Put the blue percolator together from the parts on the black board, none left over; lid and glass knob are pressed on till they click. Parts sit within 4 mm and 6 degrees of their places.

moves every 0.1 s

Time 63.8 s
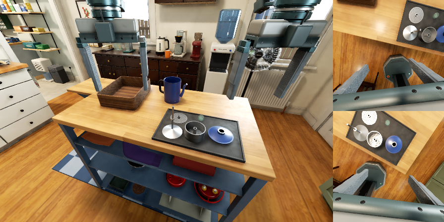C535 R563546329500600500600500506128e632495283 L468545339500600500600500506128e395493299

R499499499 L499499499
B501502497
B503505488
B506511476
L499500499 B509517464
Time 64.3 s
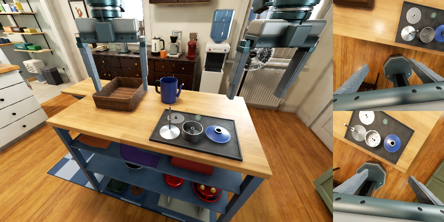C535 R562546329500600500600500506128e632495285 L468545339500600500600500506128e394493297

B511523453
B514526442
B516530434
B519533427
B520535423
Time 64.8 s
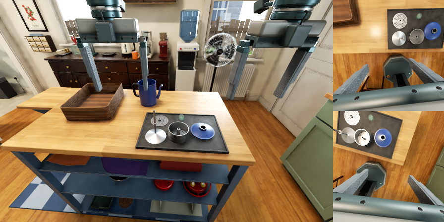C535 R563546329500600500600500506128e632495286 L468545339500600500600500506128e394493295

B521536420
B521536419
B521536419
B520535423
B518533428
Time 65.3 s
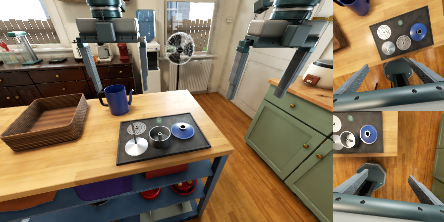C535 R563546329500600500600500506128e632495286 L468545339500600500600500506128e394493295

B516529435
B514525443
R501499498 B511521453
B508516464
B506511476
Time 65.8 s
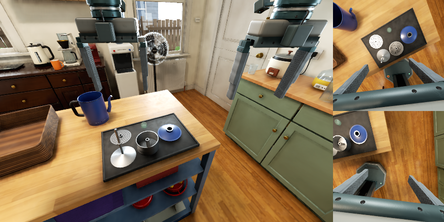C535 R563546329500600500600500506128e632495283 L468545339500600500600500505128e395493297

B503505489
hold
hold
hold
hold
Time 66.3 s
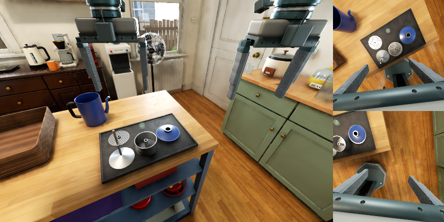C535 R563546329500600500600500506128e632495283 L468545339500600500600500506128e394493299

hold
L494508495501499500460
L489517491503498500460
L483530485506495501460
L479539482509493501460e470510486
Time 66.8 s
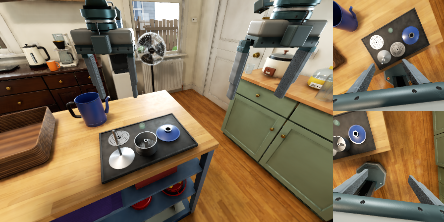C535 R563546329500600500600500506128e632495283 L464552336499600504600501509071e390495297

L477547481510491501460e469511485
L478548482511491501480
L482542485508493501500
L487533488506495500500
L493519492
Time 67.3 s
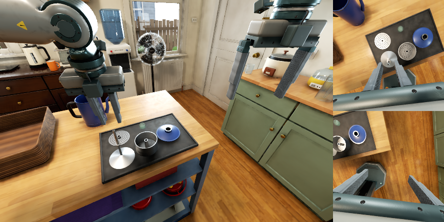C535 R563546329500600500600500506128e632495283 L457570330497599517598500519036e379500292

L496508496501499500500
L499501498
hold
hold
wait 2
L500498498
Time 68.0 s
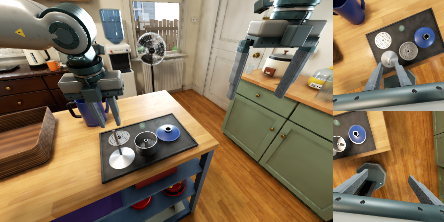C535 R563546329500600500600500506128e632495283 L456572330496598517598500520036e378501292

hold
hold
hold
L500508499
L500517499e500506505
L500527499e500510508
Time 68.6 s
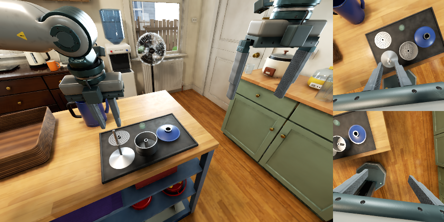C535 R563546329500600500600500506128e632495283 L456574329496598517598500520036e378501293

L500530500e500511510
L500528499
L500522499
L500513499
hold
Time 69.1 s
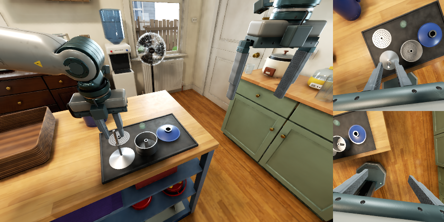C535 R563546329500600500600500506128e632495283 L457585329496598517598500520036e378506296

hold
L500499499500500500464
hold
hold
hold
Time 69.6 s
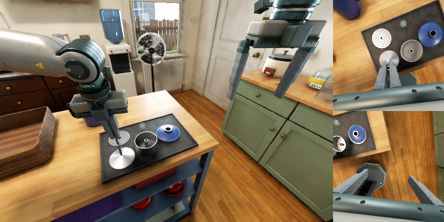C535 R563546329500600500600500506128e632495283 L457586329496598517598500520006e378506296

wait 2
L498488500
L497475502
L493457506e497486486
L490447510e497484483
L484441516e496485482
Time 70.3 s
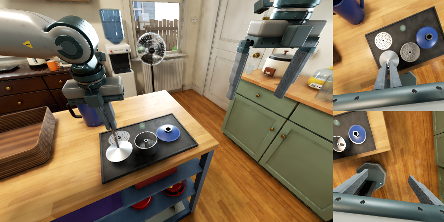C535 R563546329500600500600500506128e632495283 L455574332497598517598500520008e377502292

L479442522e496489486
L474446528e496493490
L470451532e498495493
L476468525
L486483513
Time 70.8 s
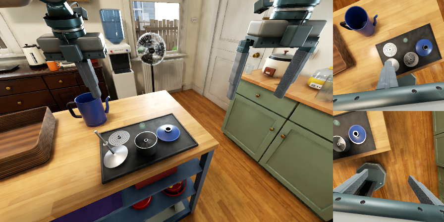C535 R563546329500600500600500506128e632495283 L444551343497599517598499520000e375498287

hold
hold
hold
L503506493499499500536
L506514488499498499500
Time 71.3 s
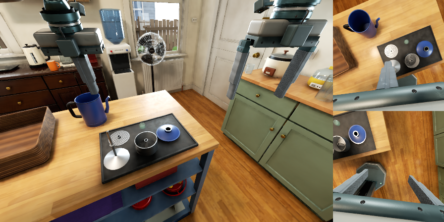C535 R563546329500600500600500506128e632495283 L443551344497598517598500520003e375498287

L510525479497495499500
L512533473496493499500
L515538469495491499500e501505506
L515539470495491499500e502505507
L513533474496493499500e502504506
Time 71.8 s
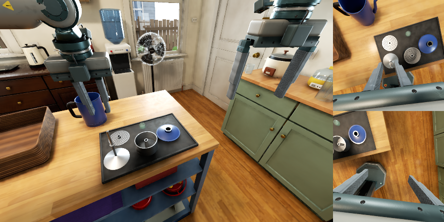C535 R563546329500600500600500506128e632495283 L449565333496599511595500530036e375500289

L510525480497495499500
L506515488
hold
L500501497
hold
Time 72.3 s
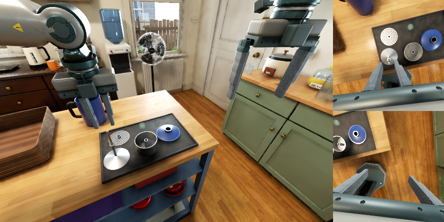C535 R563546329500600500600500506128e632495283 L451572329496600509594500535036e375501290

hold
L500499499
L500501499
L500508499
L500516499
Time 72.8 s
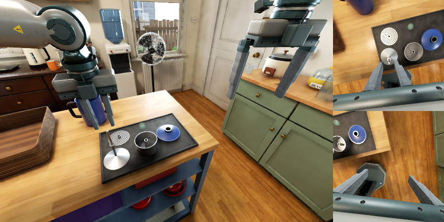C535 R563546329500600500600500506128e632495283 L451573328496600509594500534036e375502290

L500525499
L500530499e498512509
L500528498e499511508
L500522498e499508506
L500512498
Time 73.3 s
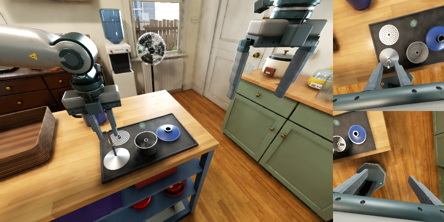C535 R563546329500600500600500506128e632495283 L452584328497600508594500534036e375506293

hold
hold
L500500499500500499464
hold
hold
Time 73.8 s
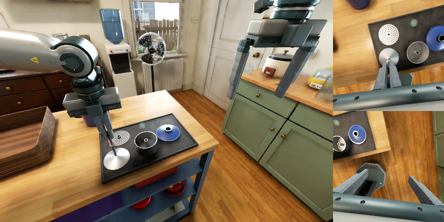C535 R563546329500600500600500506128e632495283 L452585328497600508594500534007e374507294

hold
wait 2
L499488499
L498475501
L495458506
L491448511e501484488
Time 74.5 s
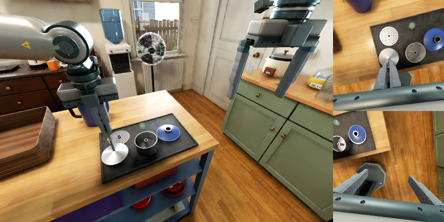C535 R563546329500600500600500506128e632495283 L451579329498600508594499534006e374505292

L485443518e501483487
L480443524e502486489
L475447530e503491494
L472452534e504494498
L469457538e506495502
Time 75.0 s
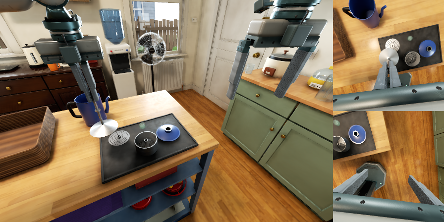C535 R563546329500600500600500506128e632495283 L441553342498600508594499534006e374500287

L467462541
L464468544
L463474546
L461482549
L460488550e515504518
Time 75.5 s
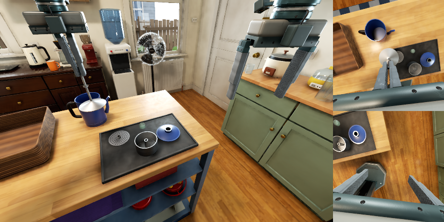C535 R563546329500600500600500506128e632495283 L425541362498600508594499534006e377500291

L459495551e517505520
L460501551
L460507550
L462513548
L467514541
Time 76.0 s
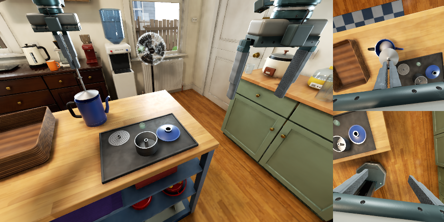C535 R563546329500600500600500506128e632495283 L408543383498600507594499534006e385504300

L475513531
L486508518
L494504507
L499501501501500501500
hold
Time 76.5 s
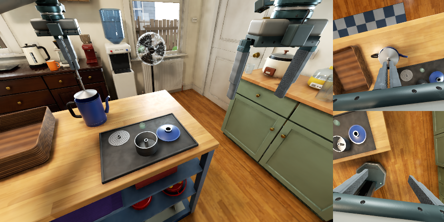C535 R563546328500600500600500506128e632495283 L403546390497600508594500534006e388507305

hold
L500499499
hold
L500501499
L500505499
L500510499
L500516499
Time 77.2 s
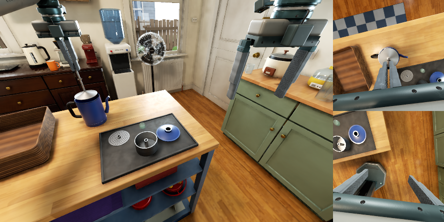C535 R563546329500600500600500506128e632495283 L403547390497600509594500534006e388508305

L499524499
L499536498
L500547498e483519499
L500555498
L500559498
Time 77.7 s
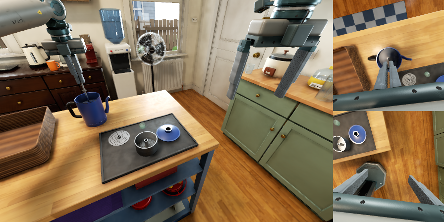C535 R563546329500600500600500506128e632495283 L403564390497600509594500534006e381514304

L500559499
L500552499
L500541499
L501526498
hold
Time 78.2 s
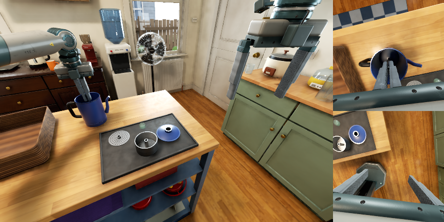C535 R563546329500600500600500506128e633495282 L403584390497600508594500534006e375524304

hold
L500499499
hold
hold
L500499499500500500533
hold
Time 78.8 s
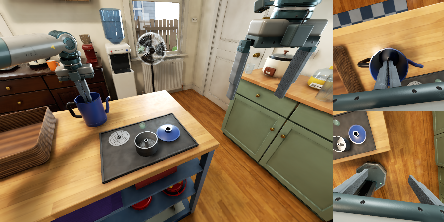C535 R563546329500600500600500506128e632495283 L403586390497600509594500534018e375525304

hold
hold
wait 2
L500487499
L503475497
L514466490e509481499
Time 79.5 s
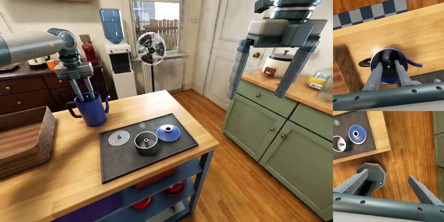C535 R563546329500600500600500506128e633495282 L403583390497600508594500535039e376523304

L528467481
L542473472499500500500
L551480467
L556487464498500500500
L558492463498500499500
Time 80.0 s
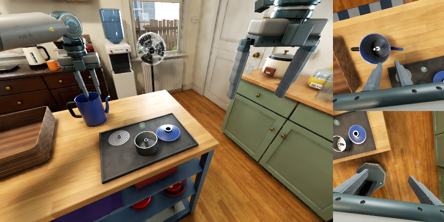C535 R563546329500600500600500506128e632495283 L420572379497600508594500535039e378515302

L558497463497500499500e513487503
L558502462e514489505
L557508462497500499500e516491508
L557512462497500498500e517494510
L556518464497500498500e519497512
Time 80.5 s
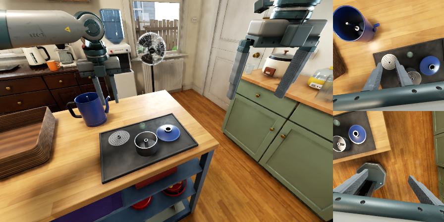C535 R563546329500600500600500506128e632495283 L443573365497600505594501535039e383510304

L555522465e522499514
L553526466498500499500e523502516
L551529467498500498500e525503518
L549533468498500498500
L545536470498500498500
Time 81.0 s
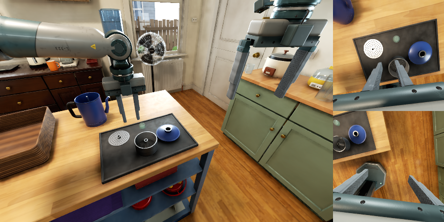C535 R563546329500600500600500506128e632495283 L466584351499600502594500535039e393509310

L537533474498500499500
L528527480
L516516488
hold
hold
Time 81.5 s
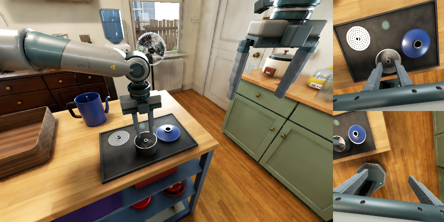C535 R563546329500600500600500506128e632495283 L480596342499600500594500535039e401513316

hold
L499499499
L499500499
L500507499
L499515499
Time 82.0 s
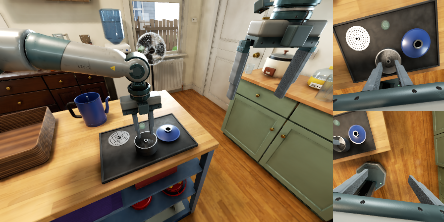C535 R563546329500600500600500506128e632495283 L480598342500600500594500535039e401513316

L499524499e502511506
L499528499
L499525499
L499520499
L499511499
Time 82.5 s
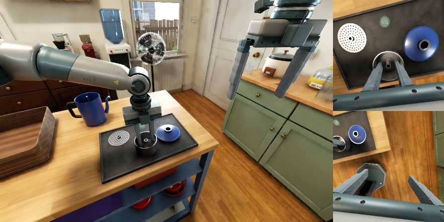C535 R563546329500600500600500506128e632495283 L480608342500600500594500535039e401518318

hold
hold
L500499499500500500460
hold
hold
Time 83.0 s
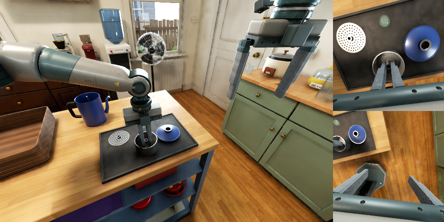C535 R563546329500600500600500506128e632495283 L480609342500600500594500535014e401519319

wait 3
L496490501
L492478504
L483464509
L476455513e481483483
L469450517e480483481
